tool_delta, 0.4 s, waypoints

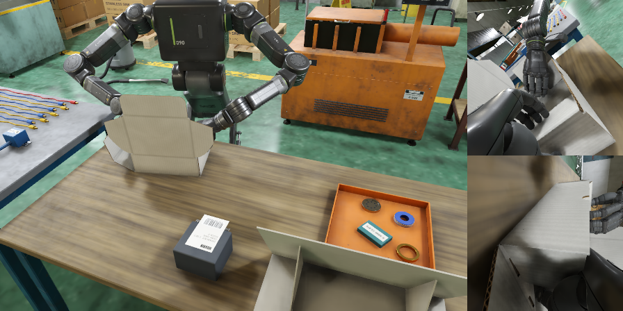R -361 755 1046, -9 71 -69, 99 0 -14, 0, tips 15 41 123, 21 54 125, 4 51 125, -12 49 121, -27 49 109. L -154 708 1048, -29 96 -3, 95 28 -15, 52, tips 15 -14 124, 21 -81 125, 4 -82 125, -12 -77 122, -27 -78 109. Base. Camera 778, -2 59 81, 100 4 0

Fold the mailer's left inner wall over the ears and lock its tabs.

R503498505500500500500t504527487i498475486m501493497r501499499l499500500 L493507514491484501477t499492500i499506500m500504499r500503500l500502500 B500500500
